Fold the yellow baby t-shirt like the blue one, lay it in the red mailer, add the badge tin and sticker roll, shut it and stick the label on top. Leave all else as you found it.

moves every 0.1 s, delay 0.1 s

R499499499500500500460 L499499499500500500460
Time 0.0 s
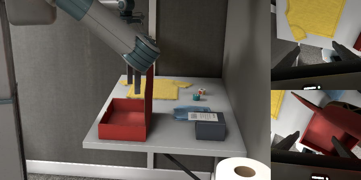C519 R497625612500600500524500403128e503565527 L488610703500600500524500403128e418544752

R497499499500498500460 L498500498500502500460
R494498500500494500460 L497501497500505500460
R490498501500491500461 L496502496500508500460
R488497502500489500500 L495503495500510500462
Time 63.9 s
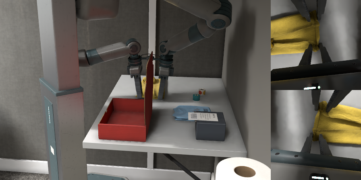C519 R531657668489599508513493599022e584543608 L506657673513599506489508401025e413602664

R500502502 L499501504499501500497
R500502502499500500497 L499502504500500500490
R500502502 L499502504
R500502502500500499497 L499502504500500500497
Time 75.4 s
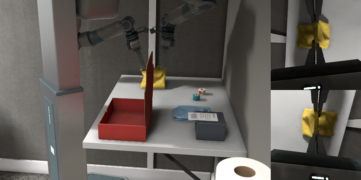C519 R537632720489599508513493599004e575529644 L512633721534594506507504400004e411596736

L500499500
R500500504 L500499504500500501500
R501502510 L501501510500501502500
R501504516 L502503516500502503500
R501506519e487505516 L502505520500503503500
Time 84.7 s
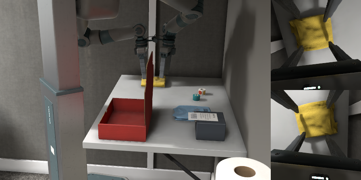C519 R541645728490600501542503591070e563540653 L514647732512599499487500401097e423592746

R513495489500520497500 L499496496500500500460
R516495486500522497500 L500497495500500500476
R517496484499523497500 L501498495
R520496481499523497500 L502498494
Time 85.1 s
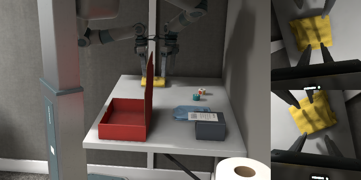C519 R546644725494600503564501577069e567537650 L514645731512599498487500401036e423592746

R522496479499523497500 L503498493
R524497475500523497500 L503498492
R526497473500523497500e517494477 L503498491
R528497471500522497500 L503498490
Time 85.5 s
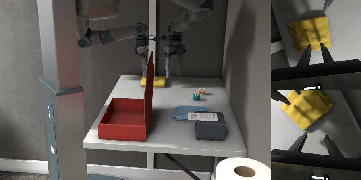C519 R554643717499600503583499556069e573536643 L516645729512599498487500401036e425593745

R529497469499522497500 L504498489
R530498468499521497500 L505498489
R530498467499521497500 L505498489
R530498467500520497500e514495474 L505498489
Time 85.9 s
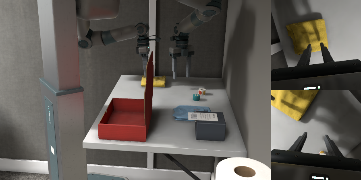C519 R564642707503600502595496532069e579534634 L517645725512599498487500401036e427594743

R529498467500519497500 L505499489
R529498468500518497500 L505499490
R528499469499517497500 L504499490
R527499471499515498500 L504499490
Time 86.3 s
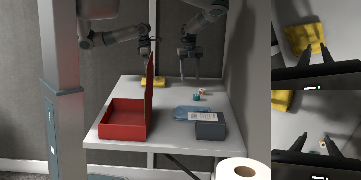C519 R575642696507600501599492509069e584532624 L519645722512599498487500401036e429595741

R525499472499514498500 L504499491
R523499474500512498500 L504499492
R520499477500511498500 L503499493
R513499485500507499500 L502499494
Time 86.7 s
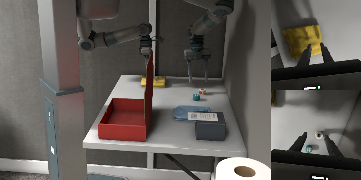C519 R584642686510600499599490492069e587531615 L521644719512599498487500401036e431596739

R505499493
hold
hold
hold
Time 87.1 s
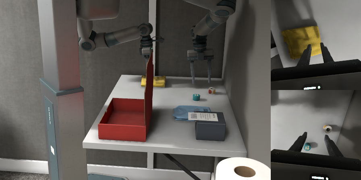C519 R586642684510599499599490488069e588531612 L521644718512599498487500401036e432596738

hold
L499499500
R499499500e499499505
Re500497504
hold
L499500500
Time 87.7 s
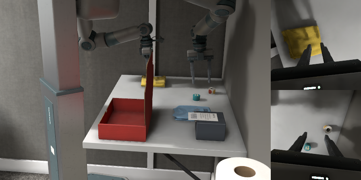C519 R586642684510599499599490488069e588531612 L521644718512599498487500401036e432596739

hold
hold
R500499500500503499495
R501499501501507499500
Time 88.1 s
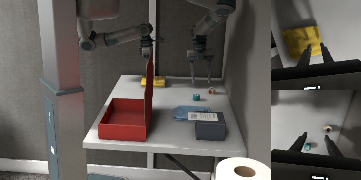C519 R586642684510599499599490488069e588530613 L521645718512599498487500401036e432596739

R502499501502510499500
R503499501502511498500
R504499501503512498500 L499499499
R504499501503513498500
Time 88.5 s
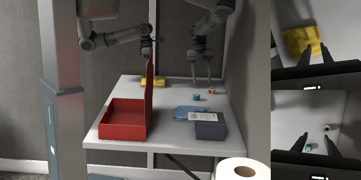C519 R587642684512599499596488476064e588531612 L521645718512599498487500401036e432596739

R504499502503514498500
R504499502503514498500
R505499502503515497500
R505500502503516497500
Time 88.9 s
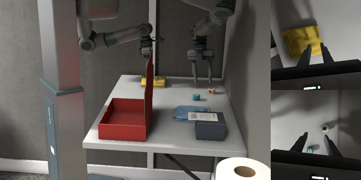C519 R589642685514599501591487460064e587533611 L521645718512599498487500401036e432596739

R505500502503517497500
R505500502504518498500e498504501
R505499502504519497500
R506499502504519497500
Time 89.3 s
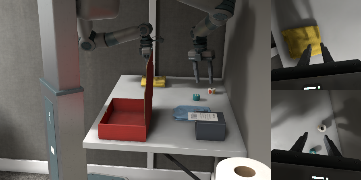C519 R592642686518598501578487438064e587535611 L521644718512599498487500401036e432596739

R505500501504520497500
R506500501504520497500
R506500501504520497500
R506501501504520497500
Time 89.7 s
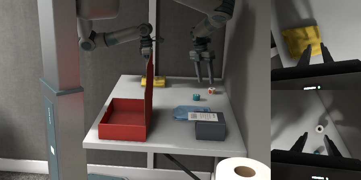C519 R594643687521598501562487423064e586537611 L521645718512599498487500401036e432596739

R506501501505521497500
R505501500505521497500e497507502
R505501499504520497500
R505501500504520497500
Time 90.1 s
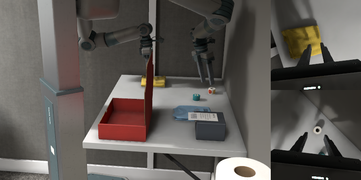C519 R596643687525597500540490409064e585540611 L521645718512599498487500401036e432596739

R505501500504520497500
R505501499504520497500
R504501499504519497500
R504502499504518497500
